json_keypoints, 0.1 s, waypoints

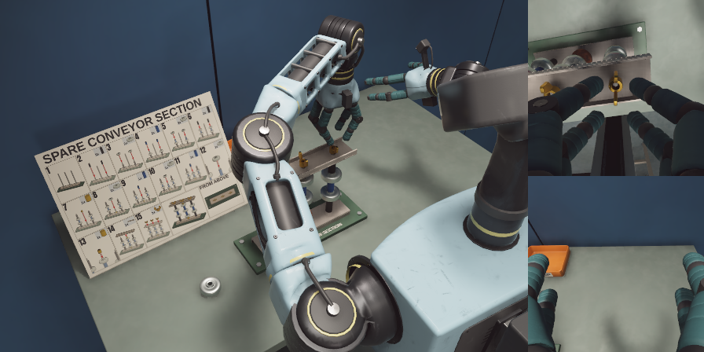R 584 -271 284, 90 8 -44, 9 -100 -1, 112, tips 19 -66 131, 19 66 131, -19 66 131, -19 -66 131. L 501 -57 271, -1 0 -100, -8 -100 0, 21, tips 18 19 131, 19 -19 133, -19 -19 133, -19 19 133. Base. Camera -214 439 941, 67 -30 -68, -44 -90 -4
{"right": {"points": [477.0, -281.0, 336.8, 578.7, -205.5, 284.8, 590.2, -336.7, 283.7], "thumb": [18.6, -66.0, 131.1], "index": [18.6, 65.9, 131.1], "middle": [-18.6, 65.9, 131.1], "ring": [-18.6, -65.9, 131.1]}, "left": {"points": [501.5, -56.6, 390.7, 499.1, -77.5, 270.8, 502.6, -36.2, 270.6], "thumb": [18.4, 19.0, 131.1], "index": [18.6, -18.7, 133.2], "middle": [-18.6, -19.0, 133.3], "ring": [-18.6, 18.7, 133.3]}, "base": [0.0, 0.0, 0.000]}

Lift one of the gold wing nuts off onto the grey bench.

{"right": {"points": [476.7, -279.9, 336.7, 578.8, -204.9, 284.7, 590.0, -336.1, 284.3], "thumb": [18.6, -65.8, 131.2], "index": [18.6, 65.7, 131.2], "middle": [-18.6, 65.7, 131.2], "ring": [-18.6, -65.7, 131.2]}, "left": {"points": [501.4, -56.3, 366.9, 500.1, -74.7, 247.0, 502.6, -39.8, 246.7], "thumb": [18.4, 15.8, 131.1], "index": [18.6, -15.1, 131.5], "middle": [-18.6, -15.9, 131.5], "ring": [-18.6, 16.0, 131.5]}, "base": [-0.1, -0.1, 0.000]}
